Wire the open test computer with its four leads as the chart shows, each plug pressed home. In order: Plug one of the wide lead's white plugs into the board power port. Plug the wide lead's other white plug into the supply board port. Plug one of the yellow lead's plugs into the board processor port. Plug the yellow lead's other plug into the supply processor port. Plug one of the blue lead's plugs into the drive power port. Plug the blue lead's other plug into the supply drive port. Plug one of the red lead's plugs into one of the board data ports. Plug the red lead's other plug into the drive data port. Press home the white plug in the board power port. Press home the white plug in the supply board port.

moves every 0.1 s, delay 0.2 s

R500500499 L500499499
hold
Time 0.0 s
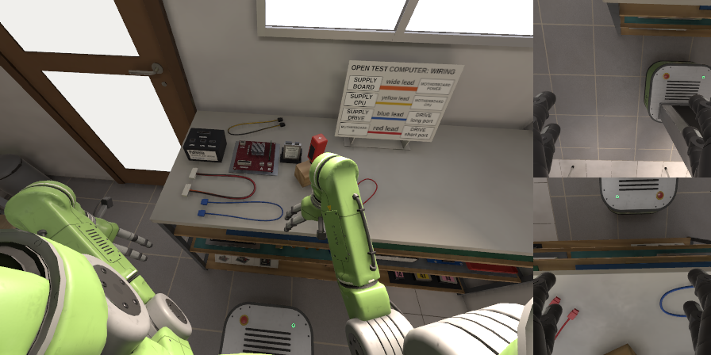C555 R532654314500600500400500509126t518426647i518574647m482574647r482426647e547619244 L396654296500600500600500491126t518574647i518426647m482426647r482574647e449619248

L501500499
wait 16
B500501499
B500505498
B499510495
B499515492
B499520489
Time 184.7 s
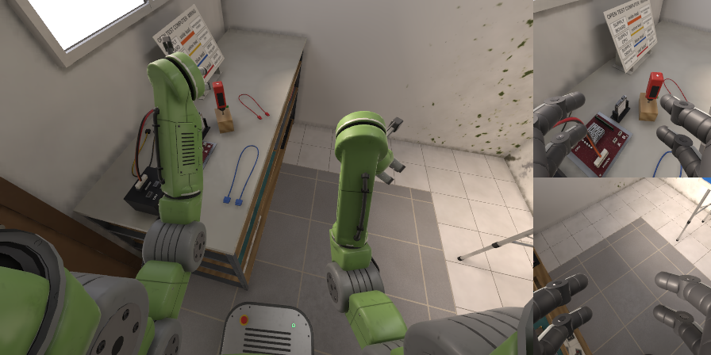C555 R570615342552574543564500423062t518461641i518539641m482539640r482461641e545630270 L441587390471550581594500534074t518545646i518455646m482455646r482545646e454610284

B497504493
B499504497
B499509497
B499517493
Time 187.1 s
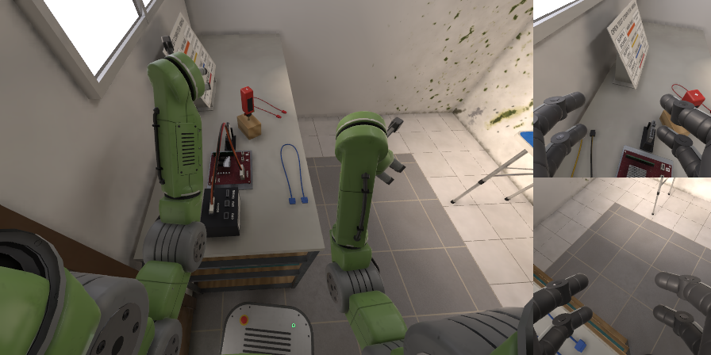C555 R571614342552574543564500423062t518461641i518539641m482539640r482461641e547630269 L441587390471550581594500534074t518545646i518455646m482455646r482545646e456610284

hold
hold
hold
hold
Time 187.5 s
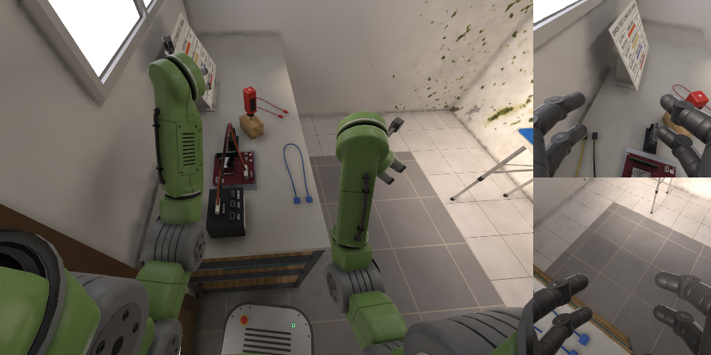C555 R571615342552574543564500423062t518461641i518539641m482539640r482461641e545630269 L441587390471550581594500534074t518545646i518455646m482455646r482545646e455610284

hold
hold
R494502500500501500500t500502497i500497496m500497496r500503496 L496505500
R490507502500504500500t500507492i500491490m500491490r500508490e495500499 L495513502
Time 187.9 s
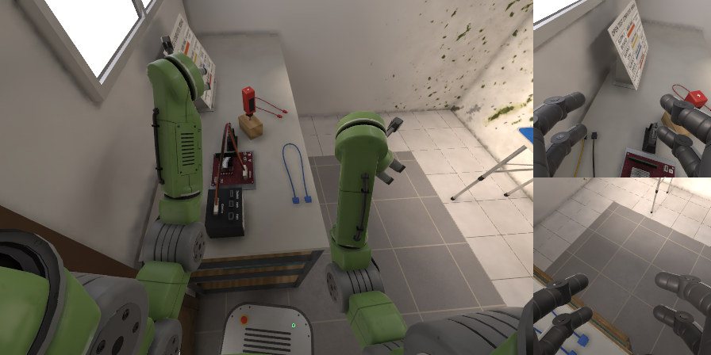C555 R570615342552574543564500423062t518461641i518539641m482539640r482461641e544630269 L440587390471550581594500534074t518545646i518455646m482455646r482545646e453610284

R484512504500512500500t500511491i500489491m500489491r500511491 L491525506
R480516505500519500500t500509498i500493500m500492500r500507500 L487535508
R478517506499523502500t500495503i500501498m500501498r500499498 L484542510501499500500
R478517506499523504500t500497499i500498498m500498498r500500498 L483544510
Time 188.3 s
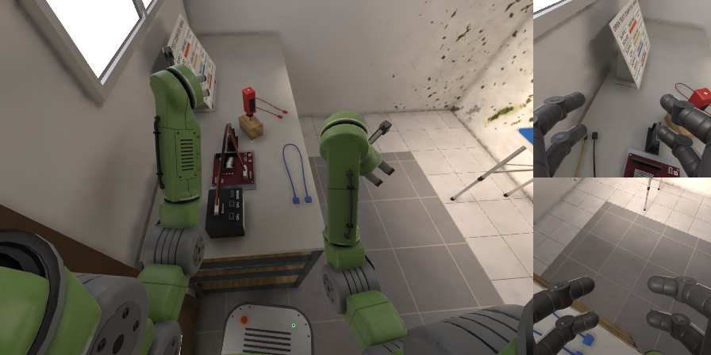C555 R565619343556574536555500416043t518470633i518529632m482529632r482471632e542629269 L438595392471550581594500534074t518545646i518455646m482455646r482545646e452613283

R480516504498522508500t500499495i500501497m500501497r500499497 L483543510502498501500
R482516503497519513500t500505495i500498499m500498499r500503499 L484543509502498501500
R484516502496517517500t500504498 L484544510502498501500
R485517502497516521500 L483546510502498501500
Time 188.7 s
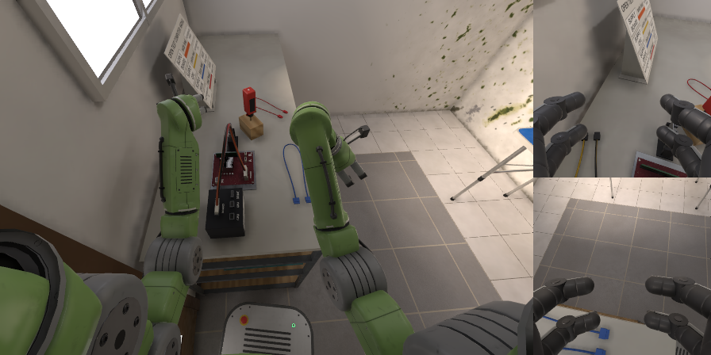C555 R557626345559579515525500403044t518469632i518529631m482528631r482471631e539616270 L431613396469549581593500536074t518545646i518455646m482455646r482545646e451621279

R484518503498514525500t500507498i500491497m500491497r500509497 L482548511502498501500
R483518504499511528500t500501500i500499500m500499500r500500499 L481549512502498501500
R483517504499507528500 L481549512502498501500
R484517504500503528500t500498501i500504501m500504501r500496501 L481549511502498501500
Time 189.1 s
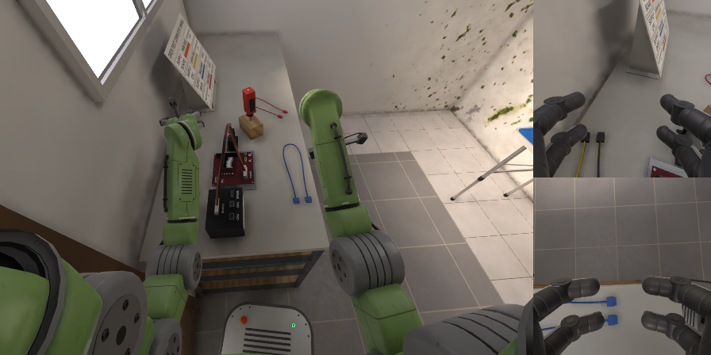C555 R549634346534594501503500400033t518475630i518524629m482523629r482477630e541602274 L423632401466547581592500538074t518545646i518455646m482455646r482545646e449627277

R484516504501501526500r500498501 L483548511502498501500
R485515504501500523500e511516504 L484548511e498506505
R487512504501500517500e507510504 L487544511502499500500e496505511
R490509503e504504502 L490538510501499500500e496505512
